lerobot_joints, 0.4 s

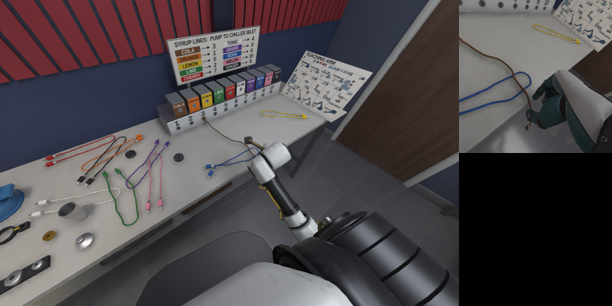R joints -4 22 126 -3 -88 65, 410 -350 41, 21 16 -97, 62 -79 0, 12, tips 15 28 124, 15 66 125, 6 44 74, -10 41 66, -22 39 60. Torso joints 353. Base. Head -25 48. Camera 77 -37 600, 58 -28 -76, -42 -91 1
{"j1.pos": -4.0, "j2.pos": 22.3, "j3.pos": 126.1, "j4.pos": -3.2, "j5.pos": -88.3, "j6.pos": 64.9, "grip.pos": 12, "thumb_x.pos": 15.2, "thumb_y.pos": 28.2, "thumb_z.pos": 124.1, "index_x.pos": 15.0, "index_y.pos": 65.8, "index_z.pos": 125.0, "middle_x.pos": 5.9, "middle_y.pos": 43.8, "middle_z.pos": 73.9, "ring_x.pos": -10.1, "ring_y.pos": 40.5, "ring_z.pos": 66.3, "little_x.pos": -21.6, "little_y.pos": 39.0, "little_z.pos": 60.0, "t1.pos": 352.7, "forward.pos": 0.0, "left.pos": 0.0, "turn_left.pos": 0.0, "pan.pos": -25.0, "tilt.pos": 48.0}

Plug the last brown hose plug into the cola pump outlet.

{"j1.pos": -3.2, "j2.pos": 17.5, "j3.pos": 121.4, "j4.pos": -12.0, "j5.pos": -88.9, "j6.pos": 71.2, "grip.pos": 12, "thumb_x.pos": 15.3, "thumb_y.pos": 28.3, "thumb_z.pos": 124.1, "index_x.pos": 14.8, "index_y.pos": 65.5, "index_z.pos": 124.9, "middle_x.pos": 5.7, "middle_y.pos": 44.0, "middle_z.pos": 74.2, "ring_x.pos": -10.1, "ring_y.pos": 40.5, "ring_z.pos": 66.3, "little_x.pos": -21.3, "little_y.pos": 39.0, "little_z.pos": 60.1, "t1.pos": 352.7, "forward.pos": 0.0, "left.pos": 0.1, "turn_left.pos": 0.0, "pan.pos": -25.0, "tilt.pos": 48.0}
